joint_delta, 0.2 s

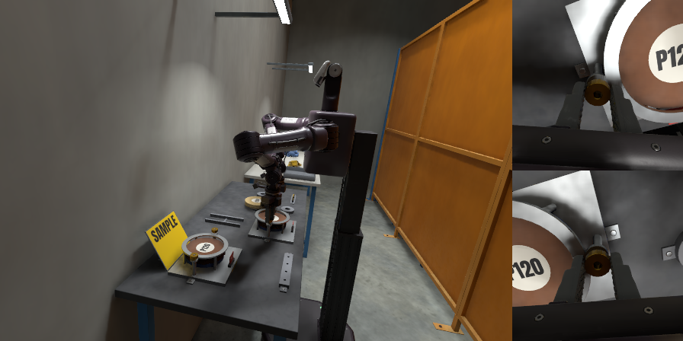R joints 91 20 -123 128 -63 -18 -157, 262 -79 103, 0 -1 -100, -17 -98 1, 27. L joints 83 36 -116 131 -70 -24 159, 263 122 105, 0 0 -100, -40 -91 0, 27. Torso joints 869. Base. Camera 134 1224 624, 18 -95 -25, -98 -20 7

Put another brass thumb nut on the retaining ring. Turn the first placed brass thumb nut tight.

R500500500500499500500473 L495498498494504495495473 B500500500
